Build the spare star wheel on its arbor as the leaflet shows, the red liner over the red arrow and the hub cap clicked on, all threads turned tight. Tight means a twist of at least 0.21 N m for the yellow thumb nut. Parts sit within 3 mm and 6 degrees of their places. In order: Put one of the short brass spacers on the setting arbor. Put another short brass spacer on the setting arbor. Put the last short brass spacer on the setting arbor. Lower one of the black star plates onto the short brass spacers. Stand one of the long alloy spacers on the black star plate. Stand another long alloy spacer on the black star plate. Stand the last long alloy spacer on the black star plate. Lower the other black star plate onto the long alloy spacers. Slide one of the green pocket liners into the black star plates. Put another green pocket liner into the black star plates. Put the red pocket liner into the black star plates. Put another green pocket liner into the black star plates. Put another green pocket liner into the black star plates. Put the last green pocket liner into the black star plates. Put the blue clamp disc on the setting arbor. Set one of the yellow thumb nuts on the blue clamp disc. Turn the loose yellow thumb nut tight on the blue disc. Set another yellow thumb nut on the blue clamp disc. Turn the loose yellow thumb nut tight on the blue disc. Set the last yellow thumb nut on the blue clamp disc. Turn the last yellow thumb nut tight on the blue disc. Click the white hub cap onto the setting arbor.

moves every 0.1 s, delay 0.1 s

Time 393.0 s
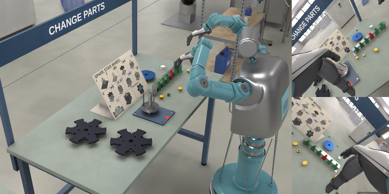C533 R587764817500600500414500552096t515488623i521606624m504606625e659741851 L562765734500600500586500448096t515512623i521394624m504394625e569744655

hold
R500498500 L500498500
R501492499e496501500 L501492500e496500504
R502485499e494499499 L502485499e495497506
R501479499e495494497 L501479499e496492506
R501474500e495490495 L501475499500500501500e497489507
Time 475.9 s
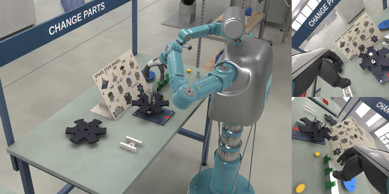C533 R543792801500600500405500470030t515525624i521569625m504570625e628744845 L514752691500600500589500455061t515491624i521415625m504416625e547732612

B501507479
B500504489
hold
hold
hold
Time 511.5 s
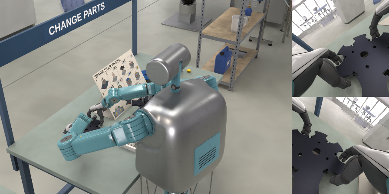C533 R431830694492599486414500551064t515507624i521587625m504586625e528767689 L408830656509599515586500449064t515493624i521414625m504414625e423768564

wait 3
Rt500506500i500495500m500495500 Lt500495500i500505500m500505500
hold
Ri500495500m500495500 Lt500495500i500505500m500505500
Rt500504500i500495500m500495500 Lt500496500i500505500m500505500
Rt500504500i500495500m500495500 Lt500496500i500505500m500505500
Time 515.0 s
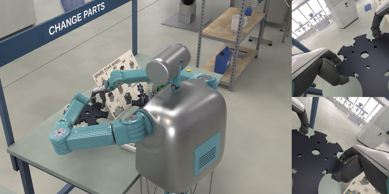C533 R438793686489599487421500561040t515518624i521573625m504574625e533751700 L411793651510598514579501439040t515482624i520427625m504427625e417751556

R504483495499502499500 L502483497
R502492498
R501499500500500500500
hold
R500500500
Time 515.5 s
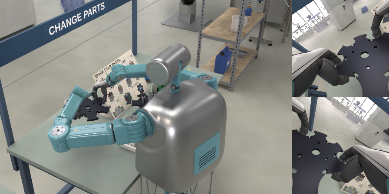C533 R440785684489598487423500564040t515518624i521574625m504574625e533747701 L412785650511598514577501437040t515482624i520427625m504427625e416747555

B500498501
B500494503
B500487505
B500480508
B500474511
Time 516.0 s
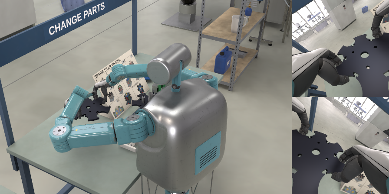C533 R441785685489599487422500563040t515518624i521574625m504574625e534747703 L413785650511598514578501437040t515482624i520427625m504427625e418747556

B501468514
B501462517
B501456520
B501451522
B501447524
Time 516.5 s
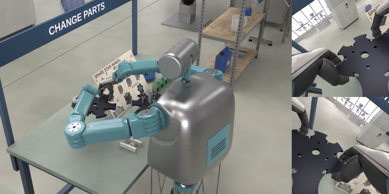C533 R449785692490599486419500558040t515518624i521574625m504574625e541747716 L423785656510598515581501442040t515482624i520427625m504427625e434748562

B501443525
L500499500 B501439527
B501436528
B502433530
B502431531
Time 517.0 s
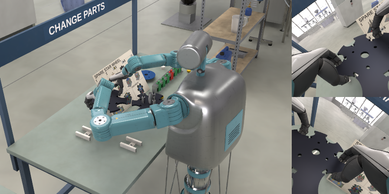C533 R462785706491599485413500550040t515518624i521574625m504574625e550747738 L440785668508598516587501450040t515482624i520427625m504427625e459747575

B502430531
B502429531
B502428532
B502429532
B502430531
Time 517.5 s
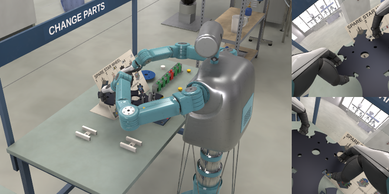C533 R475785724493599484408500539040t515518624i521574625m504574625e559747767 L457785684506598517592501461040t515482624i520427625m504427625e488747594

B502432530
B502434529
B502437528
B501440527
B501444525
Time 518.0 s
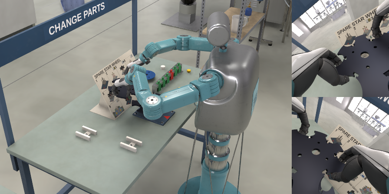C533 R485785743495598483404500528040t515518624i521574625m504574625e563747796 L472785701504598517596501472040t515482624i520427625m504427625e513747615

B501449523
B501454521
B501459518
B501464516
B500470513
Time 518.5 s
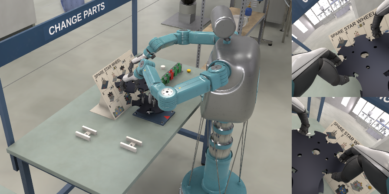C533 R491785758496598483402500520040t515518624i521574625m504574625e565747816 L482785714503598517598501480040t515482624i520427625m504427625e530747632

B500477510
B500483508
B500490505
hold
hold
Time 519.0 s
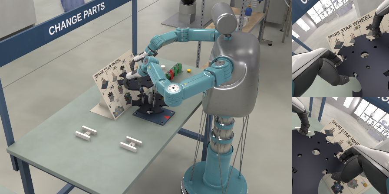C533 R493785764497598483401500516040t515518624i521574625m504574625e565748826 L486785720502598517599501484040t515482624i520427625m504427625e537747640

R500499499
hold
hold
hold
hold
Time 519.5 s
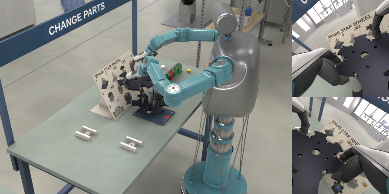C533 R493785764497598483401500516040t515518624i521574625m504574625e565747825 L486785720502598517599501484040t515482624i520427625m504427625e537747640

R510499496500503500500 L504499497500503500500
R521499491500508500500 L510499493500508500500
R536500484500513500500 L517499488500513500500
R546501478500516500500 L521501485500516500500
R547507477500517500500e495507484 L521507487500517500500
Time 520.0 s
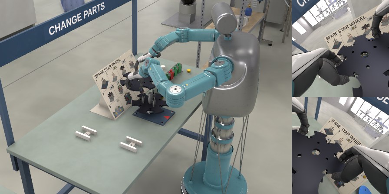C533 R501785760495598483404500527040t515518624i521574625m504574625e565749825 L490785718504598517596501474040t515482624i520427625m504427625e540747635

R542515480500515499500e495510481 L519515490500515500500
R534523485500512499500e498516483 L516523493500512500500
R526527489500509499500e500518486 L513526495500509500500t501469491i501519495
R515522494 L507522497500505500500
R505515498 L502515499
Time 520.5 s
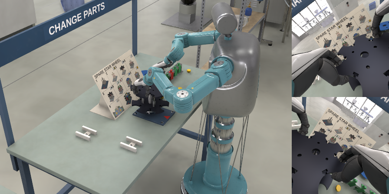C533 R521794751491598485413500550040t515518624i521574625m504574625e563755817 L499794712508599515587501451040t515482624i520427625m504427625e548748627

R500507500 L500507500
hold
R500499500500500500500
hold
hold
R500501501500500499500 L500501501500501499500
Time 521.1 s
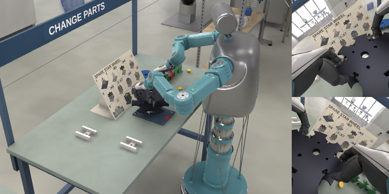C533 R522798750491598485414500551040t515518624i521574625m504574625e564758816 L500798712508599515586501450040t515482624i521427625m504427625e549750626

R500503502 L499504502
R499504502 L499504502
R499504501 L500504501
R500504500 L501504500
R501504499 L501505499
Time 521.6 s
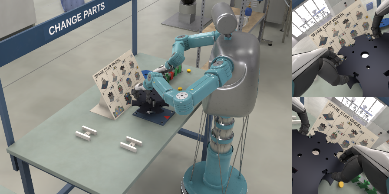C533 R522800751492599485414501551040t515518624i521574625m504574625e564759817 L499800713509598515586500449040t515482624i521427625m504427625e548751627

R501504500 L500505500
R500504500 L500504500
R500503500 L500502500
hold
hold
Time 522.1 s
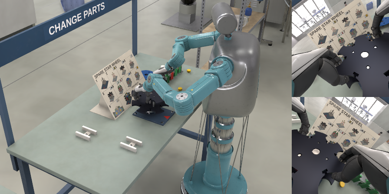C533 R522802751492599485414501551040t515518624i521574625m504574625e565760816 L499802713509598515586500449040t515482624i521427625m504427625e548752627

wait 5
R500504499 L500504500
R500508499 L501508500
R500510500 L501510500
R500508500 L501509500
R500506500 L500506501t502469491
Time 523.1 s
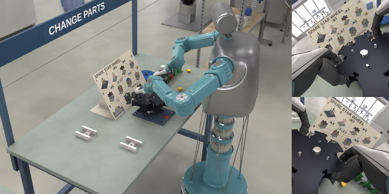C533 R522806751492599485414501551040t515518624i521574625m504574625e565762816 L499806713509598515586500449040t515482624i521427625m504427625e549753627

R500504500t501524494i500486497m500491497 L500504501500500500500t502477495i499514497m500508498
Rt500508499i500495499m500497499 Lt500492499i500505499m500503499
Rt500499500i500501500m500501500 Lt500501500i500499500m500499500
Rt500499500i500501500m500501500 Lt500501500i501499500m500499500
Rt500499500i500502500m500502500 Lt500501500i500498500m500498500
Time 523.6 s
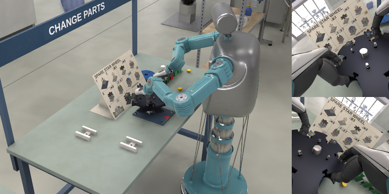C533 R522807751492599485414500551044t515516625i521575625m504575625e565763816 L499807713509598515586500449044t514484624i521425625m504425625e548754628

Rt500498500i500502500m500502500 Lt500502500i500498500m500498500
Rt500495500i500505500m500505500 Lt500505500i500495500m500495500
Rt500492500i500509500m500508500 Lt501508500i500491500m500492500
Rt500494500i500507500m500507500 Lt501506500i500493500m500493500
Rt500497500 Lt501502500
hold
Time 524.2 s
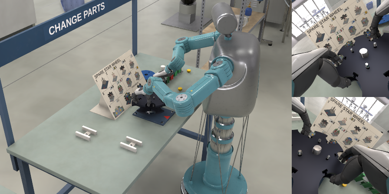C533 R522807751492599485414501551061t515509625i521584625m504584625e565763816 L499807713509598515586500449061t515492625i521416625m504416625e548754628

Rt501500500
hold
Rt500501500
hold
L500498500
L500489500
L500479500
L500474499
L500475500
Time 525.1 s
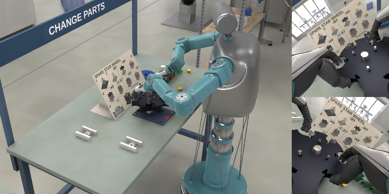C533 R522807751492599485414501551061t515509625i521585625m504584625e565763816 L499801713509598515586500449061t515491624i521416625m504416625e548752627

L500484500
hold
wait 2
Li500499500m500501500
Lt500505501i499493501m500512496
Lt500513500i497486500m501530481
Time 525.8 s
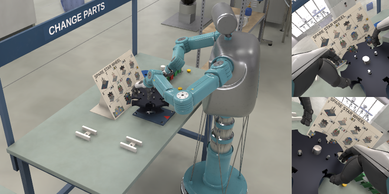C533 R522807751492599485414501551061t515509625i521585625m504584625e565763816 L499796713509598515586500449061t515491625i521415625m504417625e548750627

Lt500518499i495486499m501536462
Lt500515498i495487498m501526460
Lt500509498i498492498
Li499496499m501503489
Lm501501494
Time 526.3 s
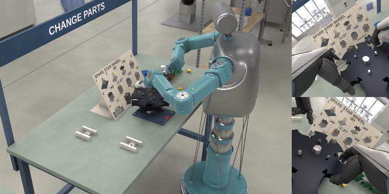C533 R522807751492599485414501551061t515509625i521585625m504584625e565763816 L499796713509598515586500449071t515511623i516395624m506457580e548750627

Lm500500495
Lm500499497
R500495500 L501498505500504500500
R500485500e497490500 L502495514499512500500e491496508
R502474504e496484504 L503491527498522502500
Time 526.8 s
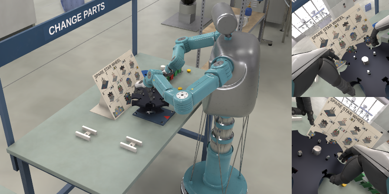C533 R522805751492599485414501551061t515509625i521585625m504584625e565762816 L500796714510598515584500446072t515512623i515395624m506456575e548750627

R504466512500499500500e496474513 L505487540497532503500
R508466524501498499500e500470525 L507485547497537503500
R512471535502497499500e508475535 L508484549498538503500
R515475542503496498500e515481541 L510487549499535504500t500489502i500505502
R516477544503496498500e519474543 L512490550499530504500t500484502i500511502
